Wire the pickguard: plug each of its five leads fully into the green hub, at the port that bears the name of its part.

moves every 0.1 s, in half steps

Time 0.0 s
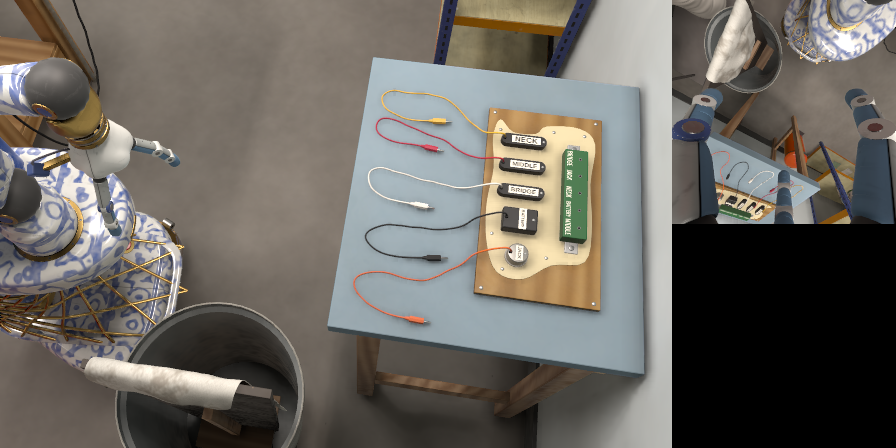C567 R413729366499600500505500600142t500418647i571541647m429541647e346707385

hold
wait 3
Re497500491
hold
hold
Re499500491
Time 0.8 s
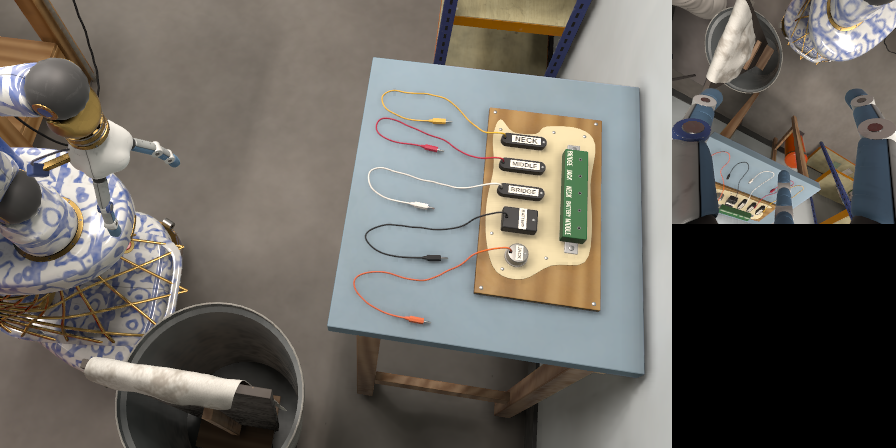C567 R413729365499600500506500600142t500418647i571541647m429541647e346707384

hold
hold
R501500503e497500489
Re497500484
hold
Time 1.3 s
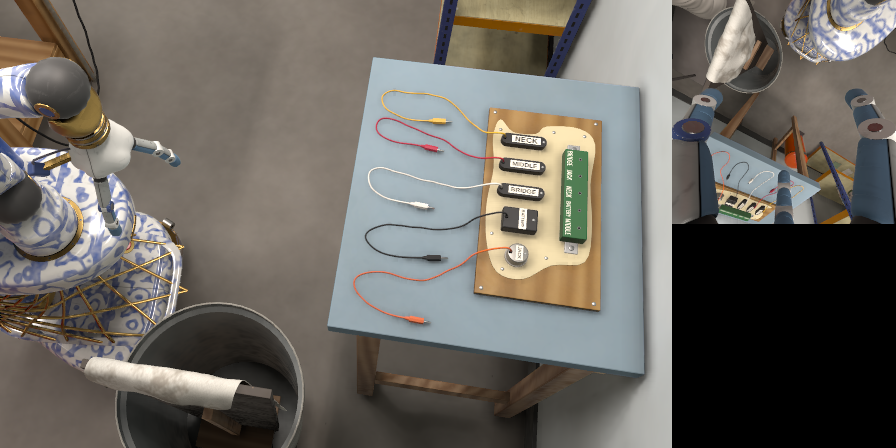C567 R413729365499600500506500600142t500418647i571541647m429541647e345707381

Rt500501500i499500500m501500500e499500489
R501502504501504498500t500507500i494497500m506497500
R499504502499512496500t500512500i490494500m510494500
R501510511499528491500t500511500i491494500m509494500
R502516513498548487500t500509499i491495499m509495499
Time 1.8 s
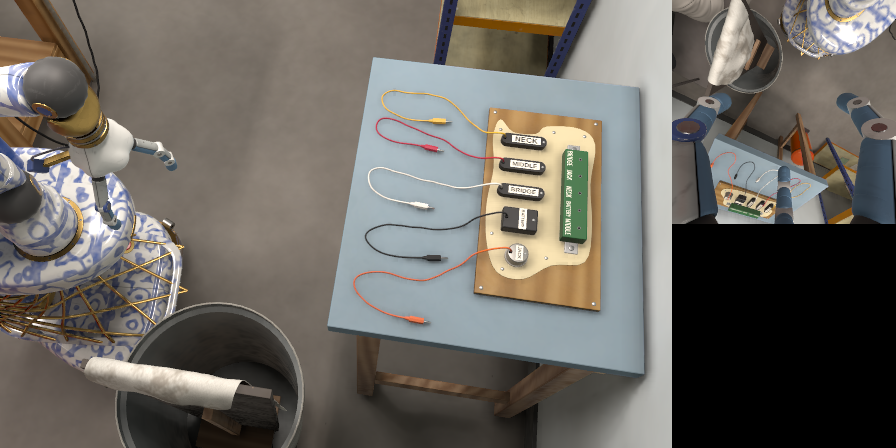C567 R414730366501600500512500599129t500427647i563536647m437536647e343707384

R500522519500566481500t500506500i491495500m509495500
R502528521501578475500t500505500i490495500m510495500e459502598
R501530523505582470500t500505500i490494500m510494500
R501530523510582469500t500507500i490494500m510494500
R501530523514582469500t500508500i490494500m510494500
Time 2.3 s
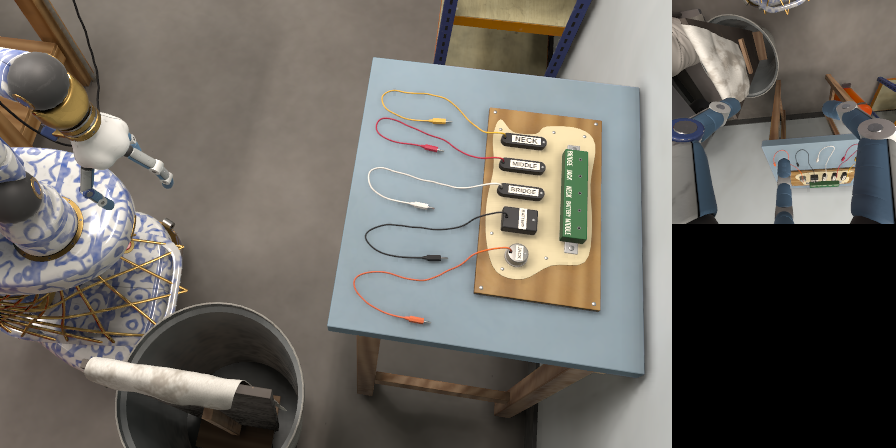C567 R415737371521598495571489570100t500438647i549528647m451528647e332708408

R501530523518580470500t500508500i490494500m510494500e480532597
R501530523520580469500t500508500i490494500m510494500e488540599
R503530524525578466500t500508500i490494500m510494500e493546596
R501532523530576465500t500508500i489494500m511494500e490548585
R501532523532574466500t500511500i489494500m511494500e490552579
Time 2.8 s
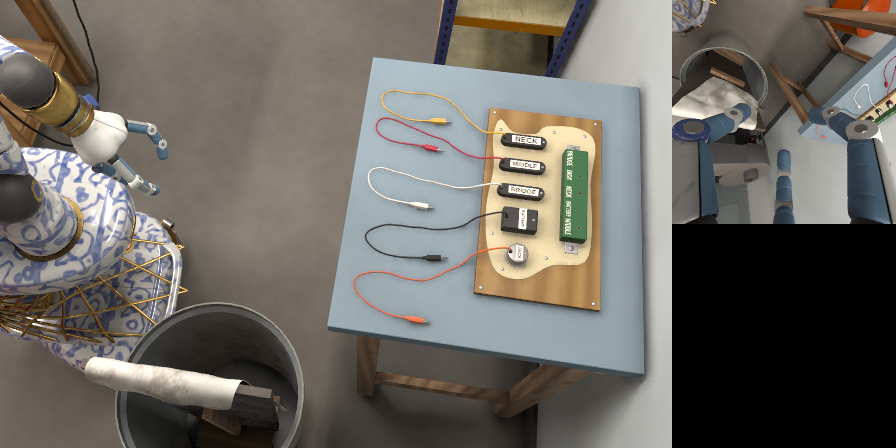C567 R416747378545589489588454491066t500451647i533519647m467519647e329719434

R501532523534572465500t500512500i489494500m511494500e495558576
R503532524539570464500t500512500i489493500m511494500e500562575
R503530524541566463500t500512500i495497500m505497500e501566570
R502528521544564461500t500513500i495497500m505497500e501568563
R501524517543558463500t500513500e502564553
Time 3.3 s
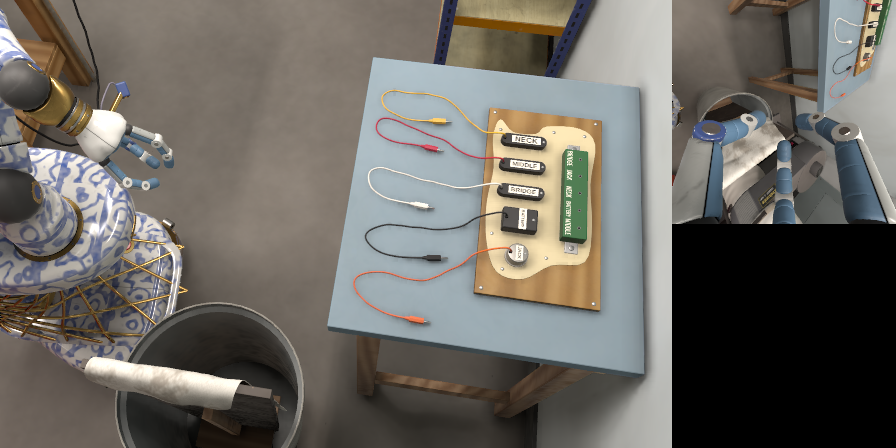C567 R417755384564575483541447426035t500470647i520512647m480512647e328737453

R500520513539548468500t500504498i492496497m508495497e504556541
R501514509530532478500t500501500i498499500m501499500
R500508506519518487500t500502499i498499499m502499499
R499502502508508494500t500512496i489493494m511494494
Rt500500501i502501500m499501500
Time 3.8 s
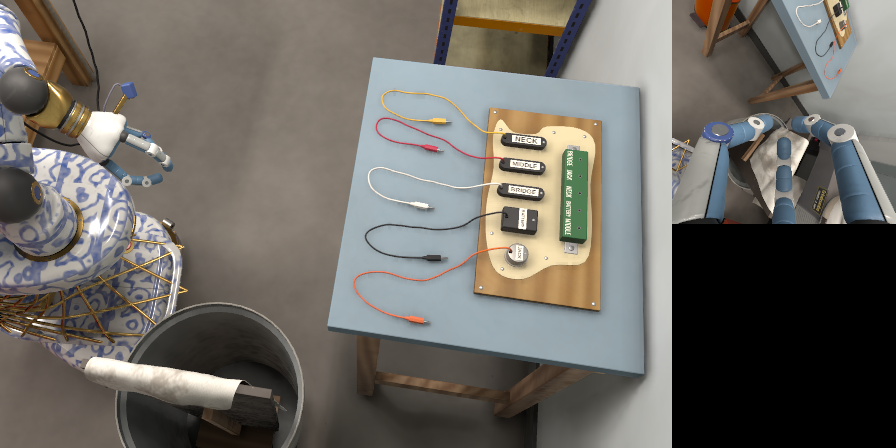C567 R418758386572567481510463408023t500477646i516509646m484509646e328746460

R500500500t500498501i502501501m498501501
Rt500497502i507504503m493504503
Rm496502502
R500500500i502501501
hold
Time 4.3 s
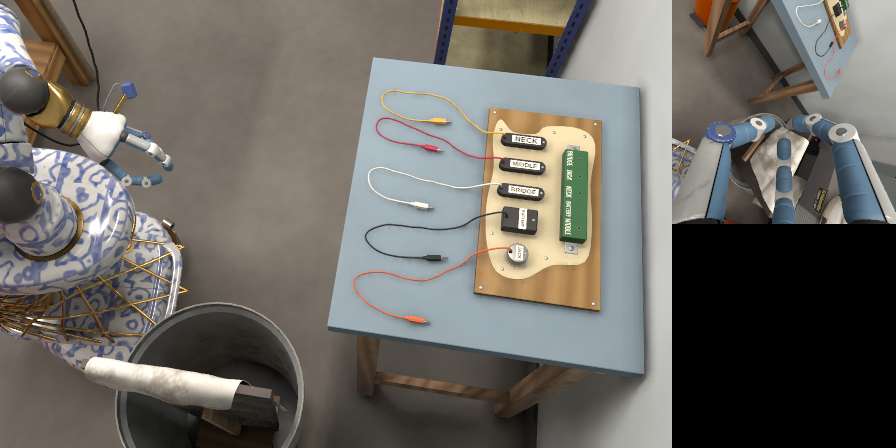C567 R418758386572567481510463408024t500479646i517510646m483510647e328746460

B503503500
B509510500
B516520500
B523529500
B530536500
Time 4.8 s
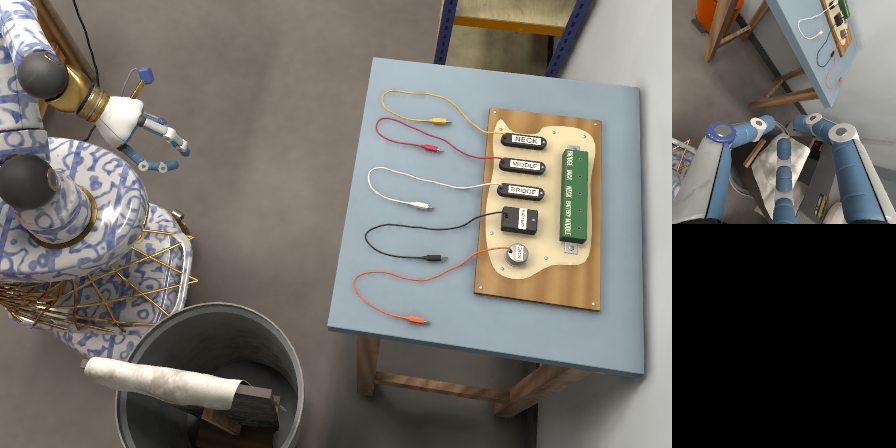C567 R426758396572567481510463408025t500480646i518510647m482510647e335746467

B535541500
B539546500
B541549500
B542549500
B541548500
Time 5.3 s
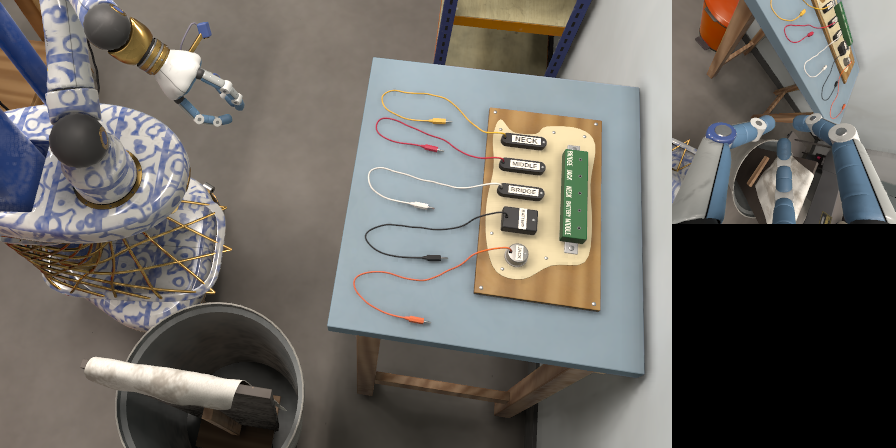C567 R449758420572567481510463408025t500480646i518510647m482510647e358746491

B538545500
B534541500
B529534500
B522527500
B515518500
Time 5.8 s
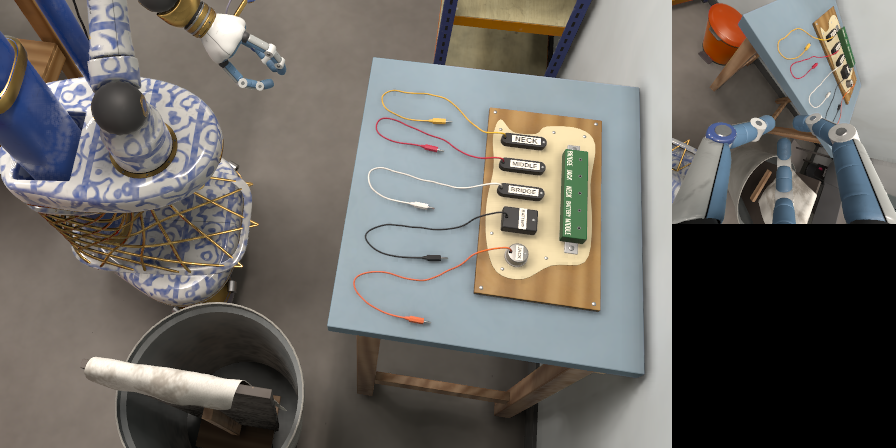C567 R466758438572567481510463408025t500480646i518510647m482510647e376746510

B507509500
B505502500
B509499500
B518499500
B527500500
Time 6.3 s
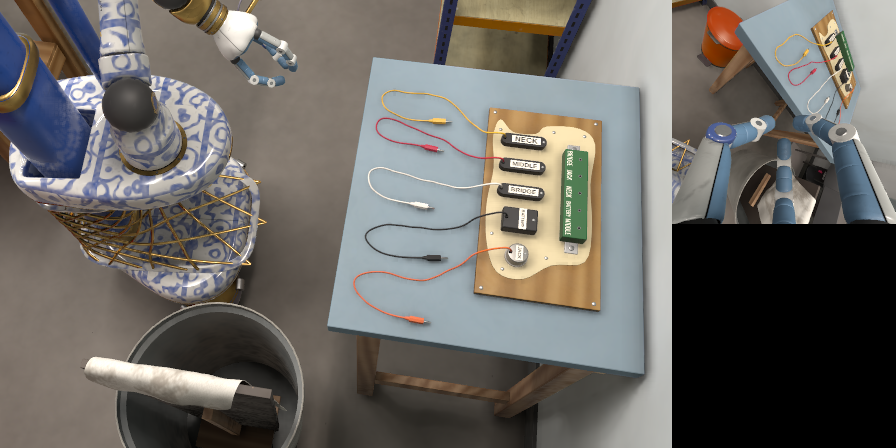C567 R472758439572567481510463408025t500480646i518510647m482510647e382746512

B534501500
B540500500
B545500500
B548500501
B549500501
